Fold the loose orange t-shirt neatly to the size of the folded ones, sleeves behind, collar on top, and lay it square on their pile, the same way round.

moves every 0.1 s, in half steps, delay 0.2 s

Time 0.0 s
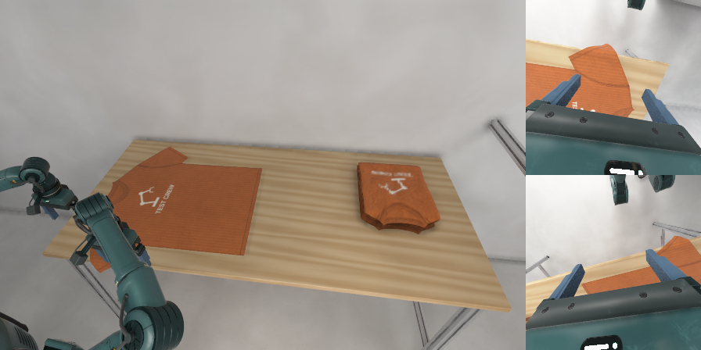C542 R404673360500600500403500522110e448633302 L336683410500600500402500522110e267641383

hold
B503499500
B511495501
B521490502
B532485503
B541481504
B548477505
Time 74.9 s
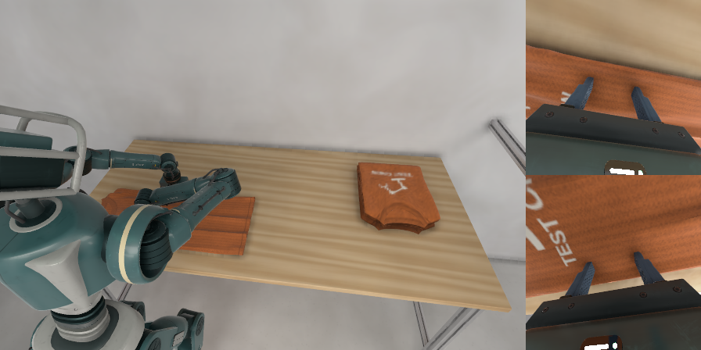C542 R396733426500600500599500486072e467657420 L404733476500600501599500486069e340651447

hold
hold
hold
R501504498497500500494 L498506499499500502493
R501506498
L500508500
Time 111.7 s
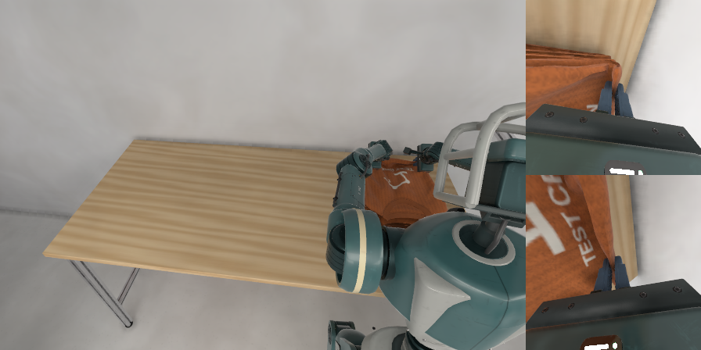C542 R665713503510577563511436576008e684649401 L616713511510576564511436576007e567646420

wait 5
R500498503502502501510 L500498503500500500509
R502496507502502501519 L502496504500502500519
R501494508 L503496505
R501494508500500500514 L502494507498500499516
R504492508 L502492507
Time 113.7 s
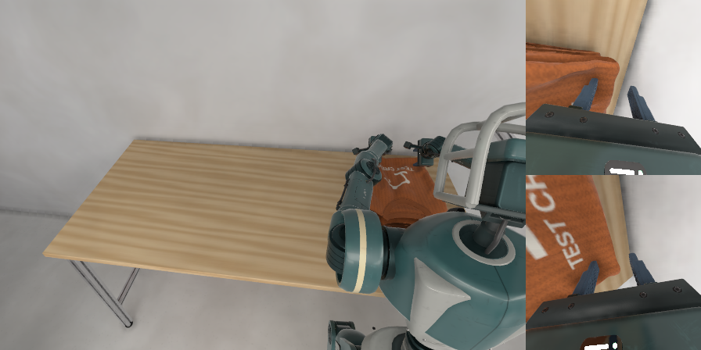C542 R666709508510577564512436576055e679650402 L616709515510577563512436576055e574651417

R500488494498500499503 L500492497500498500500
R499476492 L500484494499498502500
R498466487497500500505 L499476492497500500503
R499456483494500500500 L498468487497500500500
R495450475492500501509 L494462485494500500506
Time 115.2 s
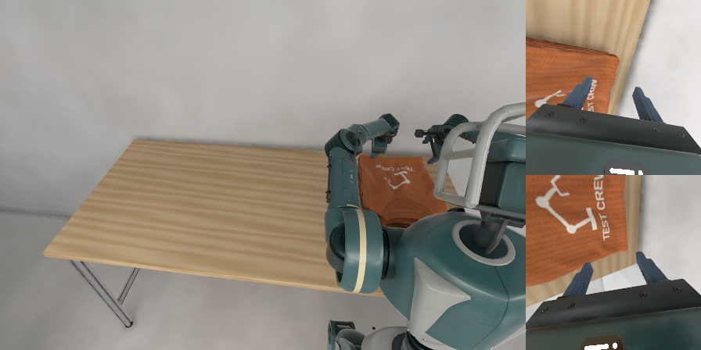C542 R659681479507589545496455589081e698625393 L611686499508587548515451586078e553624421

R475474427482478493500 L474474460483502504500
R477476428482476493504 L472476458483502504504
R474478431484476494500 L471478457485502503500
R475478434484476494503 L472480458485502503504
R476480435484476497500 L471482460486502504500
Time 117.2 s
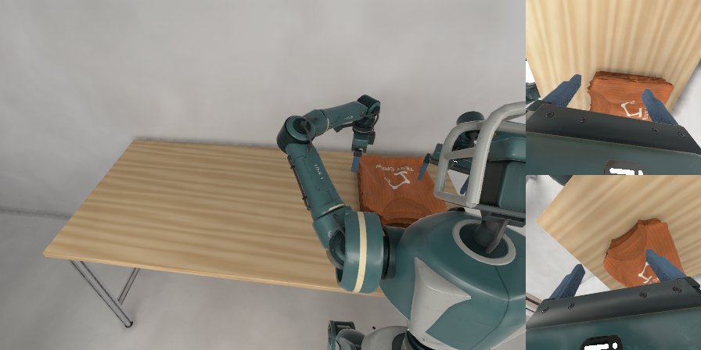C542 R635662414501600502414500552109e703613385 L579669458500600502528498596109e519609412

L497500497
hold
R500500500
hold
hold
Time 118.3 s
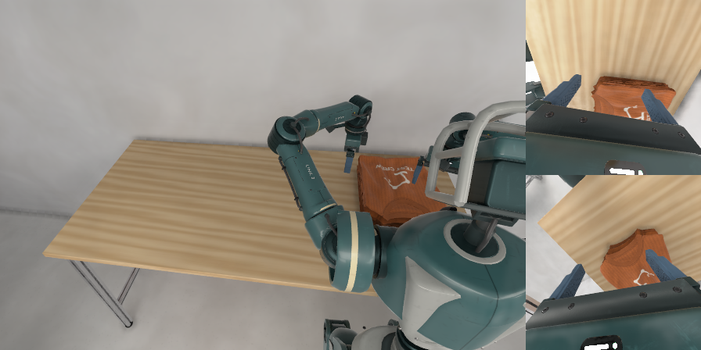C542 R627662413500600501412500548109e696613386 L571669457500600500528500596109e511609413

B498532500
B498531500
B499529500
B499525500
B499519500
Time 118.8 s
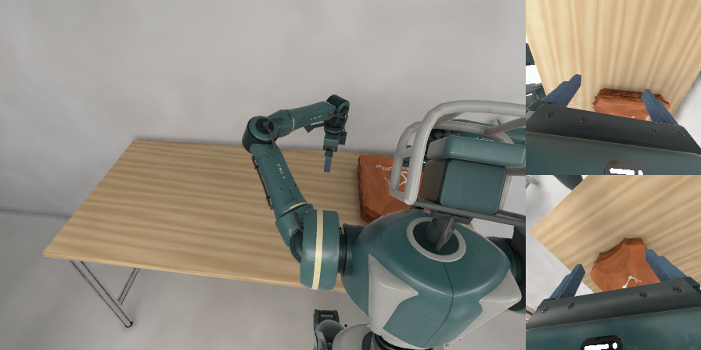C542 R610661415500600501412500548109e679613388 L554668459500600500528500596109e494609415

B500511500
B500504500
hold
hold
hold
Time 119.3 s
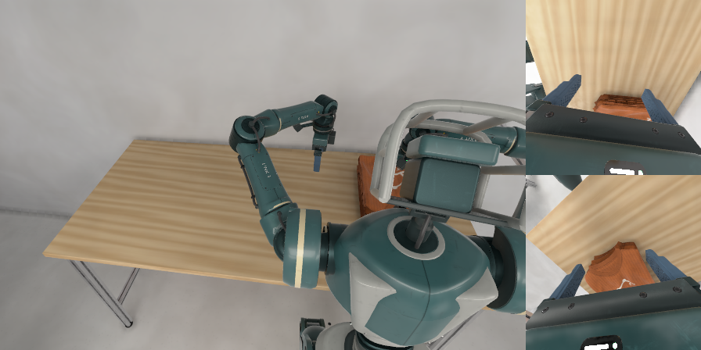C542 R605662416500600501412500548109e673613389 L548669460500600500528500596109e488609415

hold
R506500502
R513500503499500502500
R526502506499498502500
R539502509500496503500
R554504514
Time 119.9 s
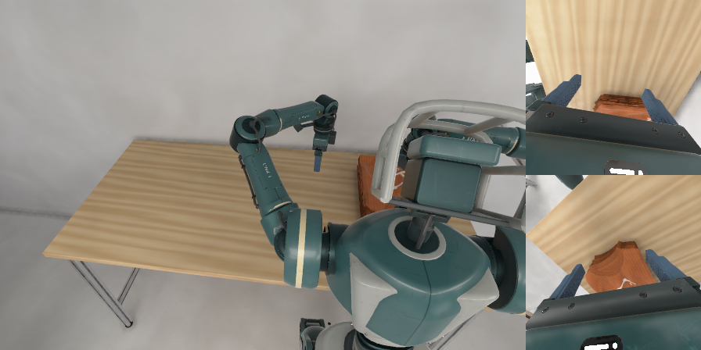C542 R607662416500600500412500548109e676614387 L548669460500600500528500596109e488609415

R565508519500496503500
R571512521500494506500
R577514523502494507500
R578518522500496506500
R576520522502496504500e535518459
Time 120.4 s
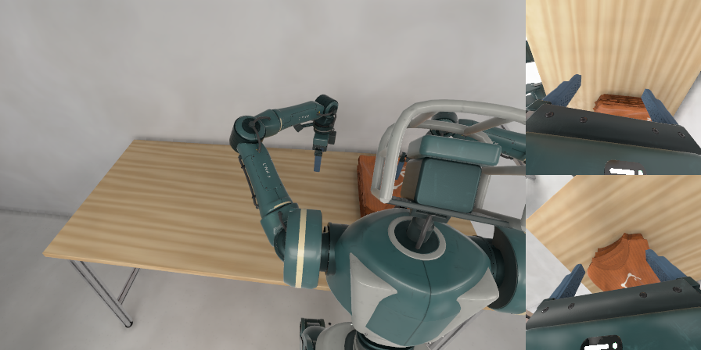C542 R623664421496600501410496544109e688621378 L548669460500600500528500596109e488609415

R571522521503494505500
R569522521502494507500
R569526521502496507500
R566528521502496507500
R564528520502494507500
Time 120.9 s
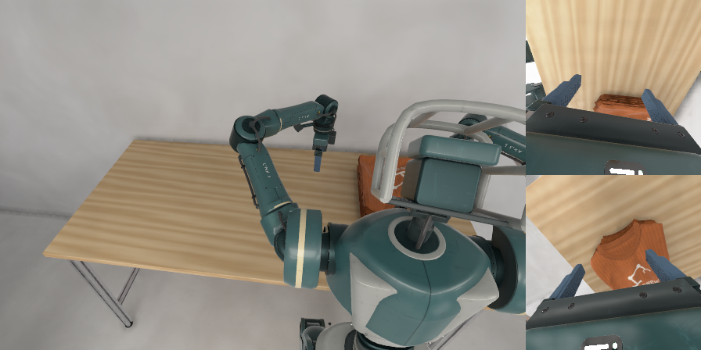C542 R643669427489599501409490540109e696628368 L548669460500600500528500596109e488609415

R561528520504494508500
R560530519504494508500
R559534521504496508500
R556538521504496508500
R554540520502494510500
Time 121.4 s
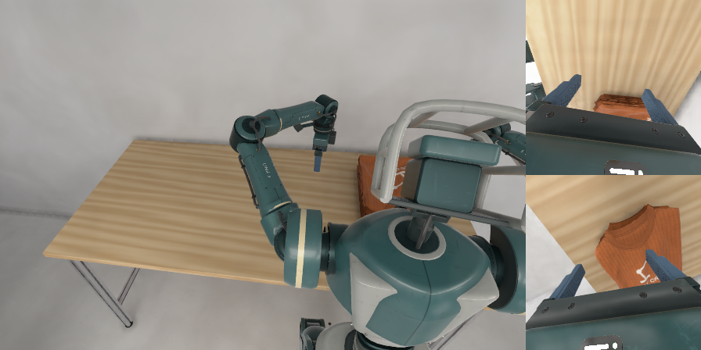C542 R660678432481598503408481534109e699634363 L548669460500600500528500596109e488609415

R553546518502494510500
R551550517505494510500
R548554517505494510500
R545556517504496511500e499518504
R541554516504496511500e495516512
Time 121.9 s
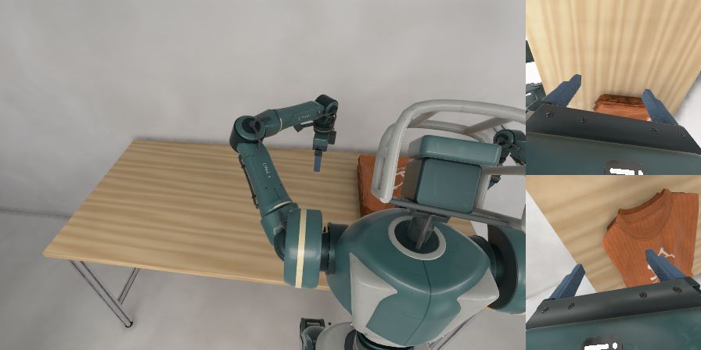C542 R675690438471596504408471528109e700639362 L548669460500600500528500596109e488609415

R537550515504496511500e494518510
R529544512504496508500
R522536508503496505500
R512522507502498504500e494528508
R506514505502500504500e496532502
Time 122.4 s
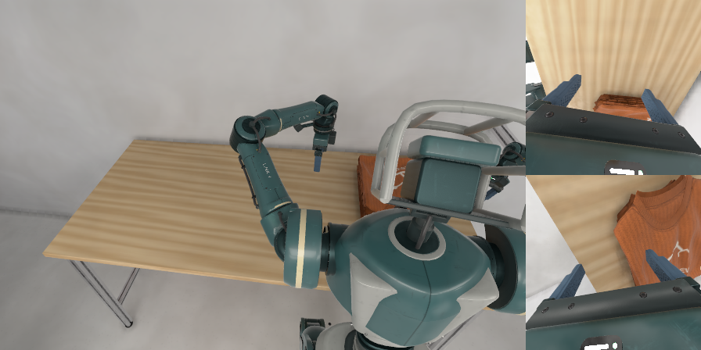C542 R684704442462592506411462524109e698644365 L548669460500600500528500596109e488609415

Re498520499
R503502500
hold
hold
R496496499498502499500
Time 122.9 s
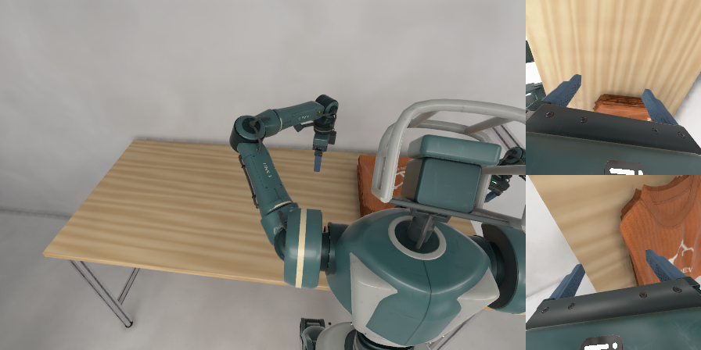C542 R686706443460591506411459523109e698649366 L548669460500600500528500596109e488609415

R494490498497504497500
R490480494497506495500
R484470491496506492500
R476460488496506489500
R469452487496506489500
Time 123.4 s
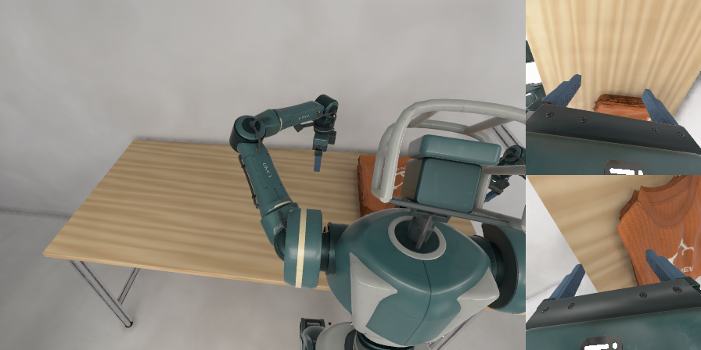C542 R684703442463593506411463526109e699647364 L548669460500600500528500596109e488609415

R466448484495506488500
R463448485495506488500
R462450483496506489500
R460452482496504489500
R459454481496502489500
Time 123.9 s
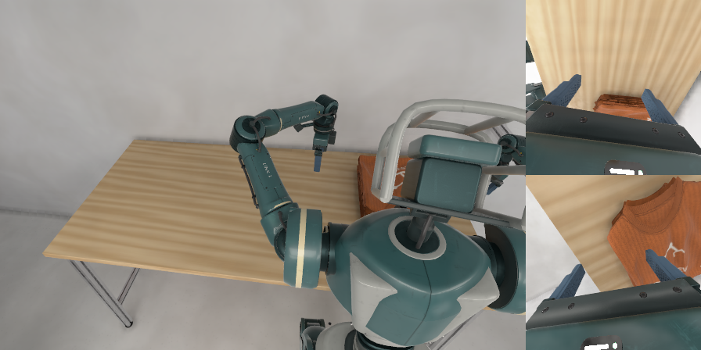C542 R675690438474597504409474533109e700641361 L548669460500600500528500596109e488609415

R457454482498502490500
R456456481498500490500
R454456480498500490500
R453458481499500492500
R450458482499498492500
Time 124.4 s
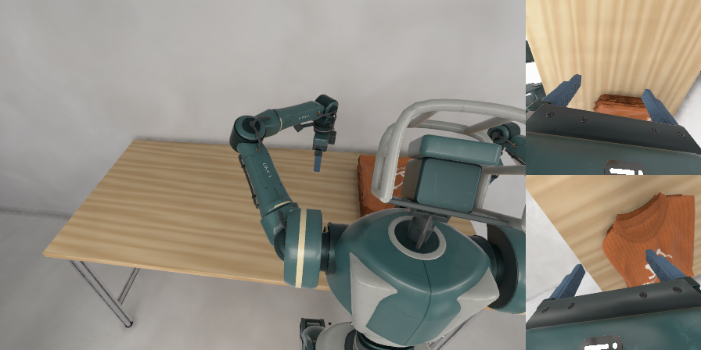C542 R664677432485599503408485535109e699637363 L548669460500600500528500596109e488609415

R449460480499498492500
R446462480501498493500
R446462480502496491500
R444464479502496491500e483470523
R443464478502496491500
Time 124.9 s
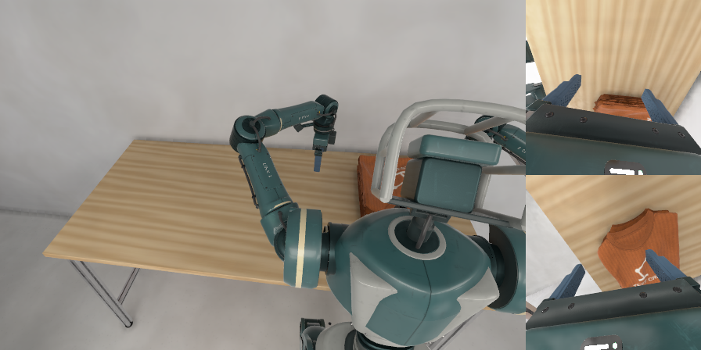C542 R650666427493600504406492534109e696632368 L548669460500600500528500596109e488609415

R444468479504494493500
R452474483502494494500
R462480486501496496500
R474486491
R484492494500498500500
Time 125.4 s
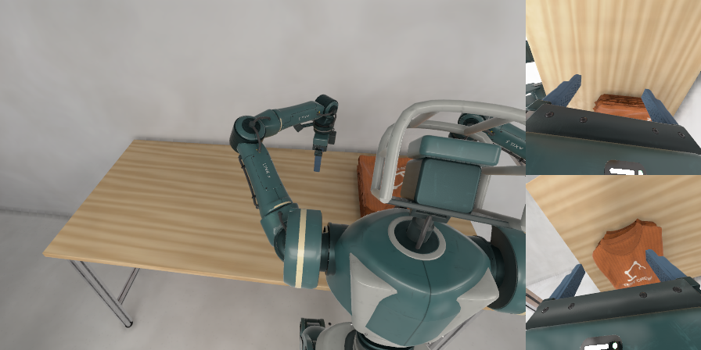C542 R636658421501600506405499530109e691625375 L548669460500600500528500596109e488609415

hold
hold
R500500500
hold
hold
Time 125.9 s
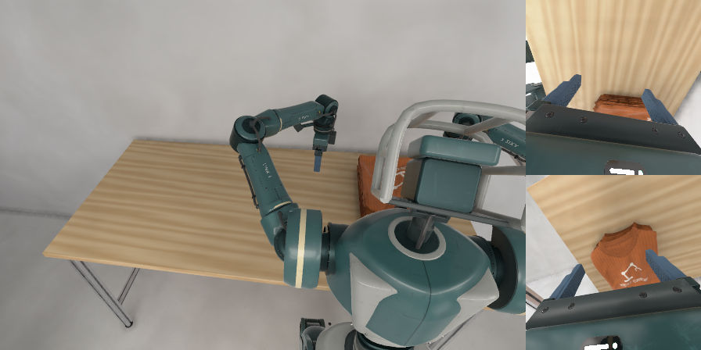C542 R633656420501600506404499529109e690624376 L548669460500600500528500596109e488609415

hold
hold
hold
hold
hold
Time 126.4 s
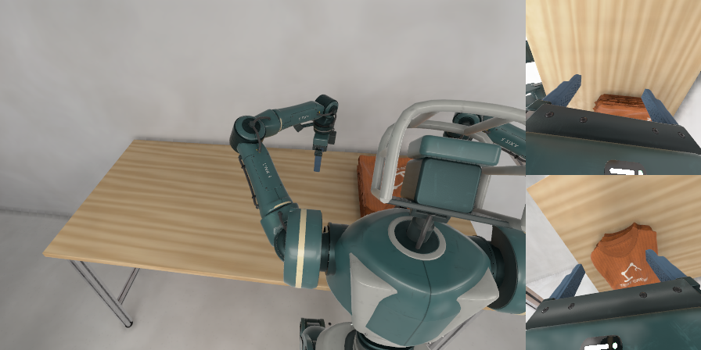C542 R633656420501600506404499529109e690624376 L548669460500600500528500596109e488609415

done
